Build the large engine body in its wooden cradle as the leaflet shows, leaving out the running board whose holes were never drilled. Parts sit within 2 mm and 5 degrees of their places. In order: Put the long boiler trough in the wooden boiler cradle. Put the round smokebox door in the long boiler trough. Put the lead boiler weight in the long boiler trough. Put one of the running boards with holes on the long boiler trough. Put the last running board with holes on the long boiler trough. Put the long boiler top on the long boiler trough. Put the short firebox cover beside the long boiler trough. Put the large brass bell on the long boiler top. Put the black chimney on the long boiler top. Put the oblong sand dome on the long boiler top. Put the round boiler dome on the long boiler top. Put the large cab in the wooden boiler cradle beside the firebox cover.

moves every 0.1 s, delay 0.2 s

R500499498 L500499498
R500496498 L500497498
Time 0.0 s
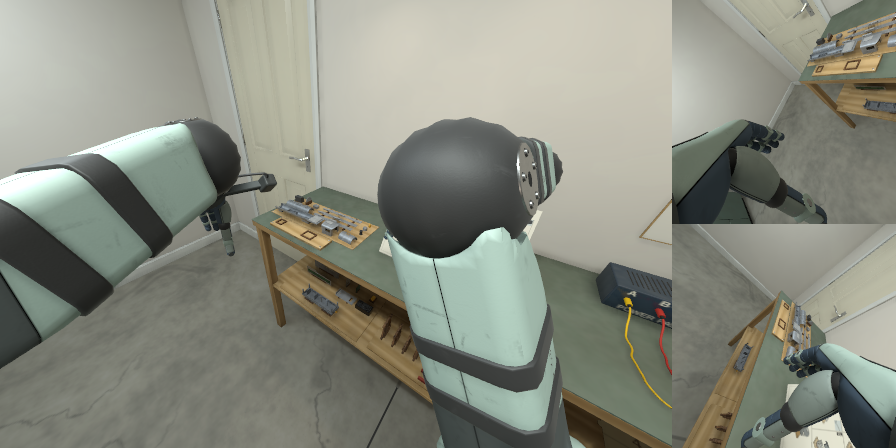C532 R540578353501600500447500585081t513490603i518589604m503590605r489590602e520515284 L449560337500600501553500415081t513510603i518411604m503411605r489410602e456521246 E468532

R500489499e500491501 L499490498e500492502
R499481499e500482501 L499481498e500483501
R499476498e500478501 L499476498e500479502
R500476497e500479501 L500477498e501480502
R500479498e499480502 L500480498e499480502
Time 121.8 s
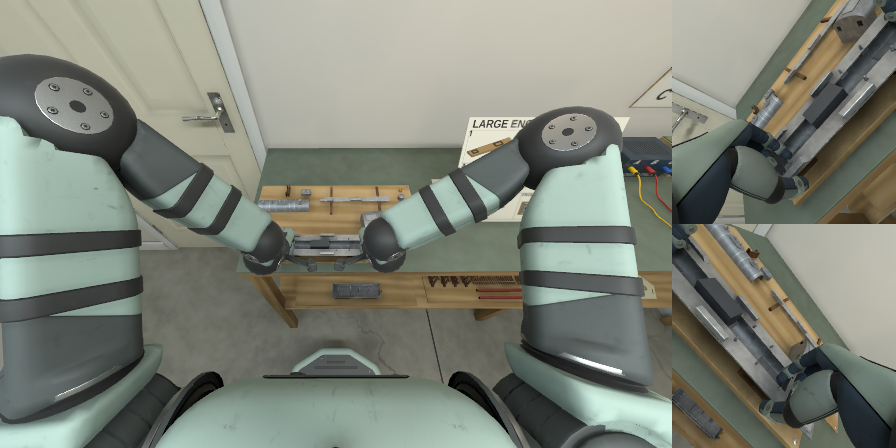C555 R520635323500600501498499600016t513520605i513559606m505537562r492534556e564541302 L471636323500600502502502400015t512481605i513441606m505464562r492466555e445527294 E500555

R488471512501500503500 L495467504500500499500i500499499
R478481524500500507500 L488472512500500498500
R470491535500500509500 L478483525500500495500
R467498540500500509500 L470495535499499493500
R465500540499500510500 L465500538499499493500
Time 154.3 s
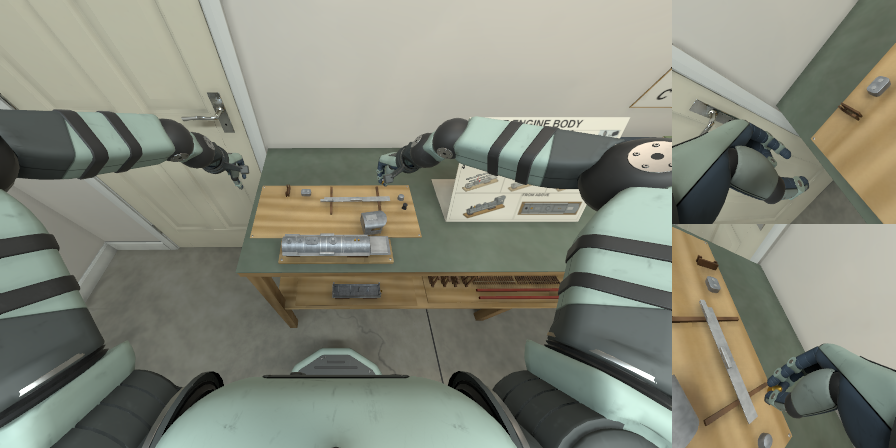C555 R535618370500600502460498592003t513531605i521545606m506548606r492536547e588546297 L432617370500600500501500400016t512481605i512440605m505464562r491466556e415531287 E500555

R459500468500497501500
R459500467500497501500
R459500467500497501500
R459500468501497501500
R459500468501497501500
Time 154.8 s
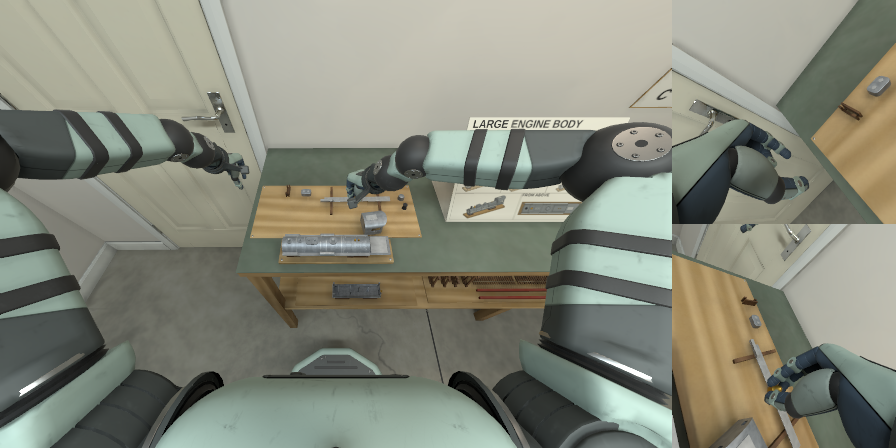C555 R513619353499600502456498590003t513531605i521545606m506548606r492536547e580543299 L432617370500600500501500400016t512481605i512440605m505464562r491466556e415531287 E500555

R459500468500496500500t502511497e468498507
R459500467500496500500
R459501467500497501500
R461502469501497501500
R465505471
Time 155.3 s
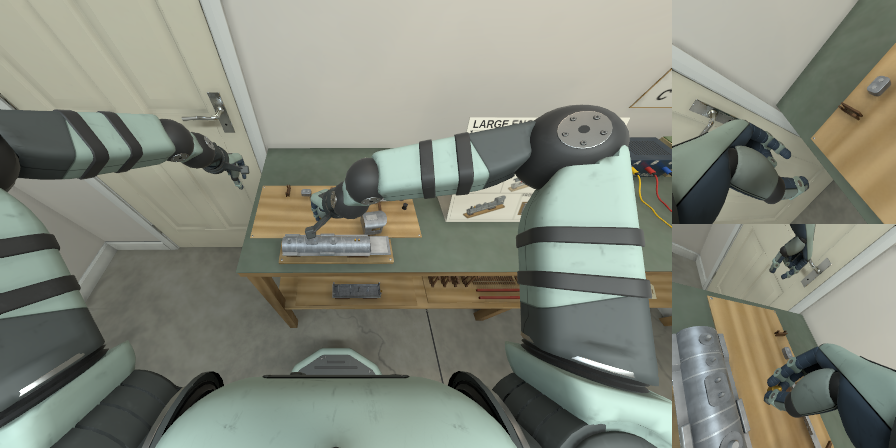C555 R490619337499600504450496587004t513531605i521546606m506548606r492536547e564540302 L432617370500600500501500400016t512481605i512440605m505464562r491466556e415531287 E500555

R479508481500499500500
R492510492
R501507499
hold
hold
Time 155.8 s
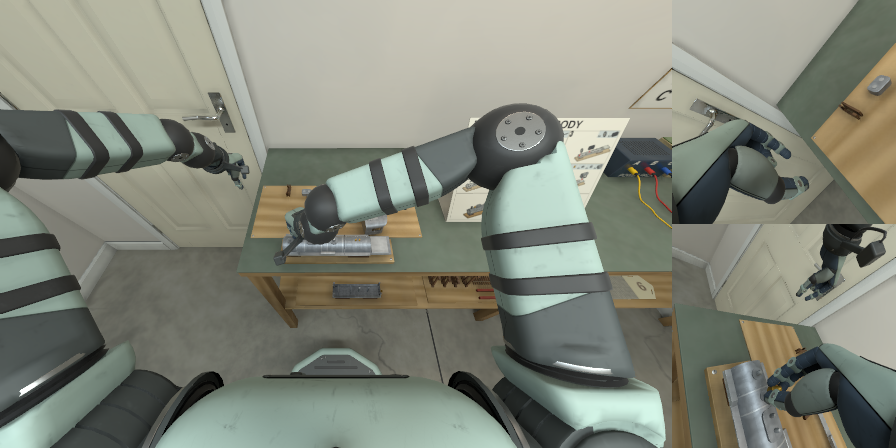C555 R478623327498600504448496585003t514531605i521546606m506548606r492536547e549540302 L433617370500600500501500400016t512481605i512440605m505464562r491466556e416531288 E500555

hold
R500501499
R500503500
hold
hold
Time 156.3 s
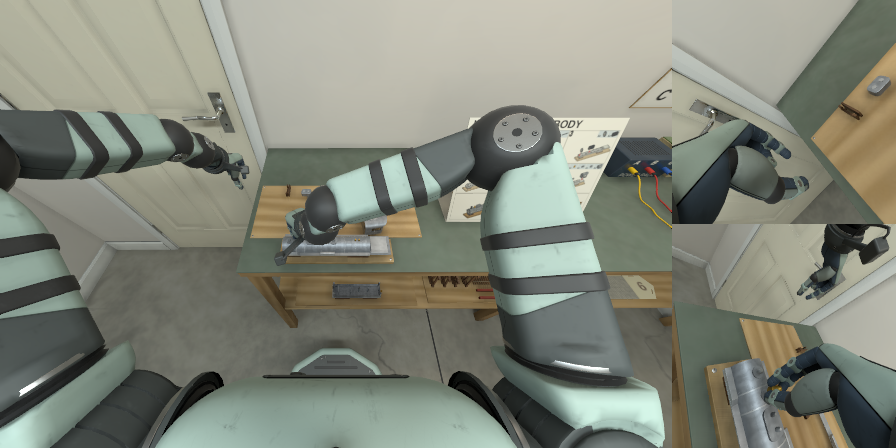C555 R478624328498600504448496585003t514531605i521546606m506548606r492536547e549540303 L432617370500600500501500400016t512481605i512440605m505464562r491466556e416531288 E500555

hold
hold
R501501498
R501503499
R501504499
R501503499
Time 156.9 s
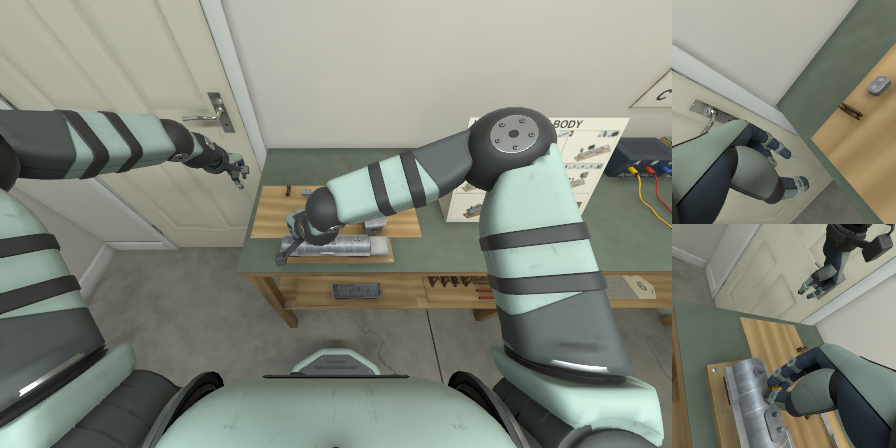C555 R478625328498600504448496585003t514531605i521546606m506548606r492536547e549541303 L432617370500600500501500400016t512481605i512440605m505464562r491466556e415531288 E500555

hold
hold
hold
R501501499
R501502499t501508498i499496499m499495498
Rt500503499i499499499m500498499
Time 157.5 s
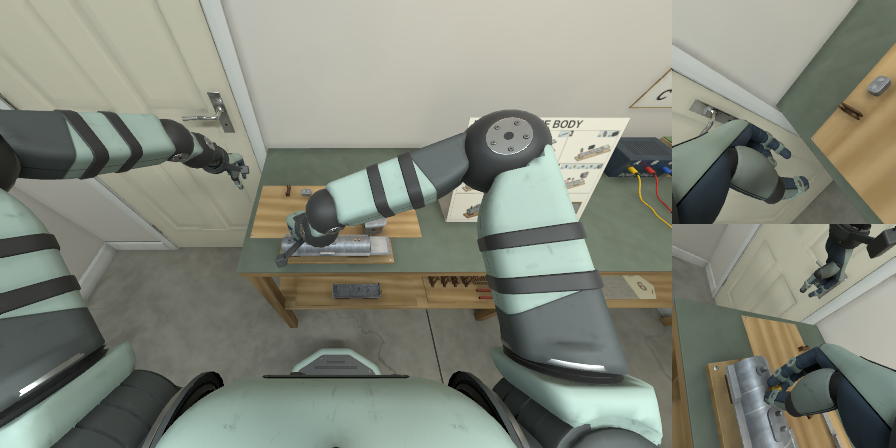C555 R478626328498600504448495585003t514531605i521546606m506548606r492536547e548542303 L432617370500600500501500400016t512481605i512440605m505464562r491466556e415531288 E500555

Rt500499500i500501500m500501500
R501500499
Rt500499500i500501500m500501500
Ri500501500m500501500
Rt500497500i500503500m500503500
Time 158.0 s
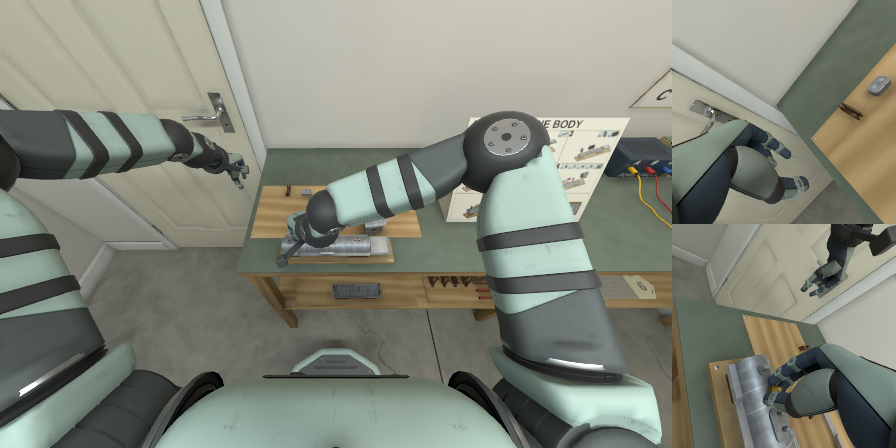C555 R478627328498600504448496585007t513529605i521547606m506550606r492536547e548542303 L432617370500600500501500400016t512481605i512440605m505464562r491466556e415531288 E500555

Rt500494499i500508499m500507499r500499502
R501499498m500507499r500498505
Rt499497500i499505500m500503500r500498507
Rt499499500
Rm500498500r500500504
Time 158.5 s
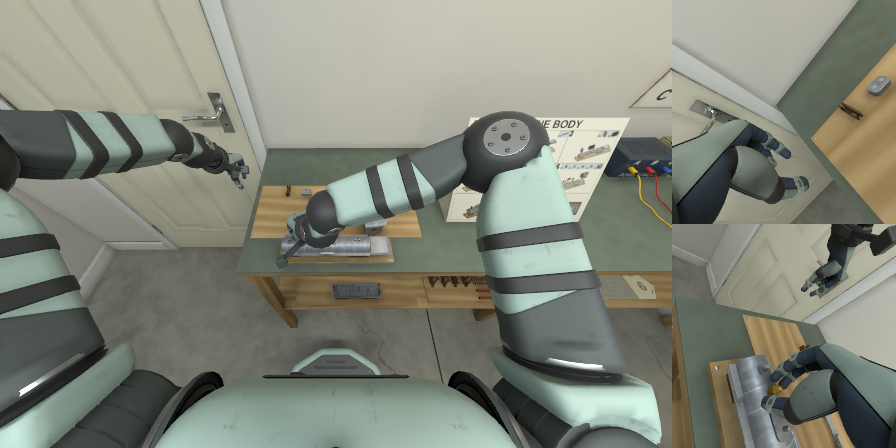C555 R478627328498600504448496585019t513524605i521554605m506556605r492534550e548542303 L432617370500600500501500400016t512481605i512440605m505464562r491466556e415531288 E500555

hold
hold
Rr500500501
hold
hold
R502499500
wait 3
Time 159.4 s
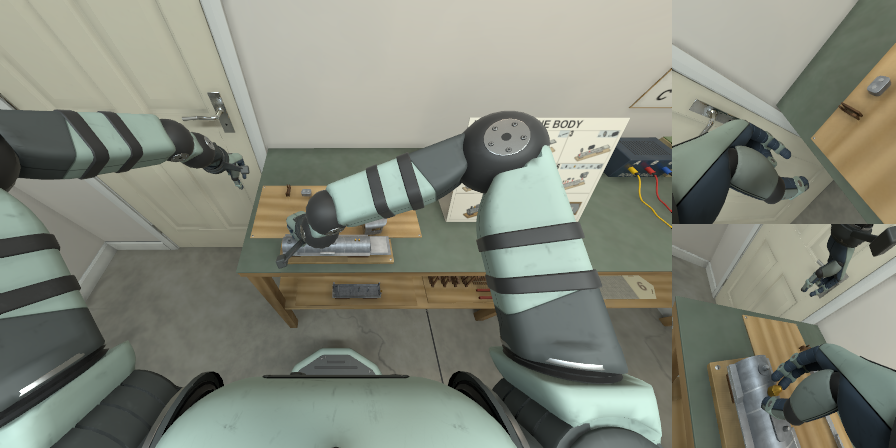C555 R478627328498600504448496585018t513524605i520555606m506555605r492534555e548542303 L432617370500600500501500400016t512481605i512440605m505464562r491466556e415531288 E500555

R501485499 L485495499
R503472500t500499500i500501500m499501500e509487494 L472493499
R514472505500502500500t500498500i500502500m499503500e519488495 L478497498
R528480512500505500500 L492503497
R540489519500507500500m500502500 L500504499
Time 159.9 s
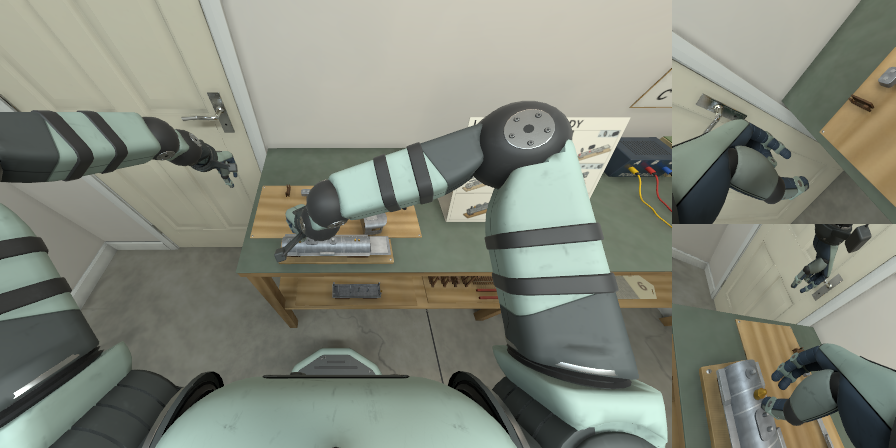C555 R479620328498600504448495585019t512523605i520555606m505555605r492534555e550539302 L425615370500600500501500400016t512481605i512440605m505464562r491466556e413531286 E500555

R545496522499509500500
R546499522499509499500
R545499522499509499500e533505496
R545499522500509499500e533508496
R546500522500509499500
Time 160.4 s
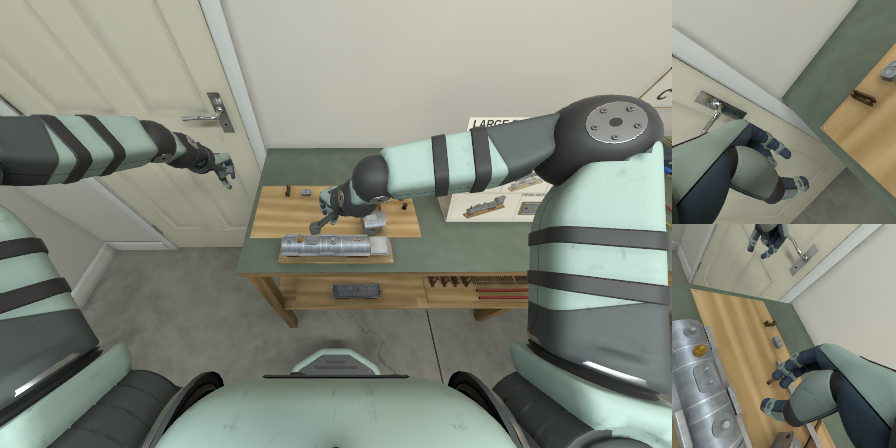C555 R501616339499600503461497592023t512522605i520557606m505557605r492534555e566536299 L424617370500600500501500400016t512481605i512440605m505464562r491466556e411532285 E500555

R547500522499509499500
R546499522499509500500
R546499522500509500500
R546500522500509499500
R546500522499509499500
